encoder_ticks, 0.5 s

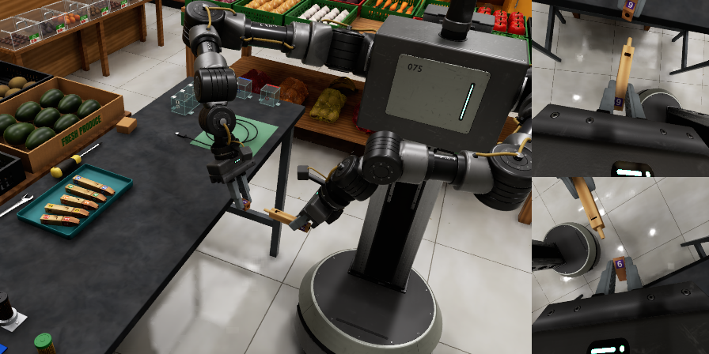R joints 110 65 -121 112 -52 15 -115, 482 -352 118, 12 42 -90, 96 -28 0, 18. L joints 84 -9 -86 73 -62 2 -106, 488 -209 115, -6 -54 -84, -99 11 0, 17. Torso joints 698. Camera 1297 1 843, -76 -28 -59, -39 92 7
3305,2786,672,3318,1454,2223,737,18,3003,1944,1075,2873,1345,2066,841,17,698

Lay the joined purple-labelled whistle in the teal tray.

3294,2739,683,3326,1451,2249,682,0,3002,1946,1075,2877,1345,2064,842,0,698
